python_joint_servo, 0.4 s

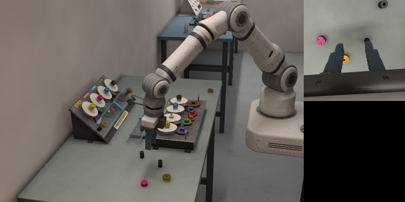R joints -49 39 86 -7 52 58, 482 458 115, 12 -2 -99, -7 -100 1, 36. Torso joints 503. Base. Camera 105 1619 823, 28 -87 -41, -96 -29 -3
arm.servo_j([-0.863, 0.689, 1.493, -0.130, 0.903, 1.006])
arm.gripper.move(0.036)
torso.move(0.503)
base.move(0.000, 0.000, 0.000)

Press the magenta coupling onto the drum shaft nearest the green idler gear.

arm.servo_j([-0.916, 0.919, 1.180, -0.031, 1.021, 0.807])
